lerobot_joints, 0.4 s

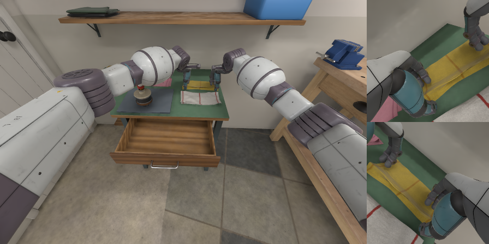R joints 105 25 -58 57 51 -58 16, 1053 -176 773, 5 1 -100, 98 20 5, 46, tips 21 25 153, 30 91 155, 5 91 154. L joints 117 13 -86 50 58 -53 40, 1064 12 774, 6 0 -100, -99 11 -6, 47, tips 22 -25 153, 30 -91 155, 6 -92 154. Torso joints 288. Base. Head 2 46. Camera 256 3 1239, 69 2 -72, 3 -100 0
{"right_j1.pos": 104.6, "right_j2.pos": 24.5, "right_j3.pos": -58.5, "right_j4.pos": 57.1, "right_j5.pos": 51.3, "right_j6.pos": -58.5, "right_j7.pos": 16.3, "right_grip.pos": 38, "right_thumb_x.pos": 20.7, "right_thumb_y.pos": 24.7, "right_thumb_z.pos": 153.3, "right_index_x.pos": 29.8, "right_index_y.pos": 90.9, "right_index_z.pos": 154.6, "right_middle_x.pos": 5.4, "right_middle_y.pos": 90.9, "right_middle_z.pos": 154.2, "left_j1.pos": 117.1, "left_j2.pos": 12.8, "left_j3.pos": -86.3, "left_j4.pos": 49.8, "left_j5.pos": 57.7, "left_j6.pos": -52.7, "left_j7.pos": 39.6, "left_grip.pos": 39, "left_thumb_x.pos": 21.5, "left_thumb_y.pos": -24.6, "left_thumb_z.pos": 153.3, "left_index_x.pos": 29.8, "left_index_y.pos": -91.4, "left_index_z.pos": 154.6, "left_middle_x.pos": 5.6, "left_middle_y.pos": -91.7, "left_middle_z.pos": 154.4, "t1.pos": 288.3, "forward.pos": 0.0, "left.pos": 0.0, "turn_left.pos": 0.0, "pan.pos": 2.0, "tilt.pos": 46.0}

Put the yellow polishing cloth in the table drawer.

{"right_j1.pos": 103.9, "right_j2.pos": 24.4, "right_j3.pos": -58.4, "right_j4.pos": 56.7, "right_j5.pos": 50.8, "right_j6.pos": -57.6, "right_j7.pos": 16.2, "right_grip.pos": 39, "right_thumb_x.pos": 20.9, "right_thumb_y.pos": 25.1, "right_thumb_z.pos": 153.3, "right_index_x.pos": 29.7, "right_index_y.pos": 90.4, "right_index_z.pos": 154.6, "right_middle_x.pos": 5.4, "right_middle_y.pos": 90.7, "right_middle_z.pos": 154.1, "left_j1.pos": 116.3, "left_j2.pos": 12.7, "left_j3.pos": -86.3, "left_j4.pos": 49.5, "left_j5.pos": 57.1, "left_j6.pos": -52.0, "left_j7.pos": 39.7, "left_grip.pos": 39, "left_thumb_x.pos": 21.3, "left_thumb_y.pos": -24.1, "left_thumb_z.pos": 153.3, "left_index_x.pos": 29.9, "left_index_y.pos": -91.5, "left_index_z.pos": 154.7, "left_middle_x.pos": 5.5, "left_middle_y.pos": -92.5, "left_middle_z.pos": 154.5, "t1.pos": 288.3, "forward.pos": -0.2, "left.pos": 0.0, "turn_left.pos": 0.0, "pan.pos": 2.0, "tilt.pos": 46.0}
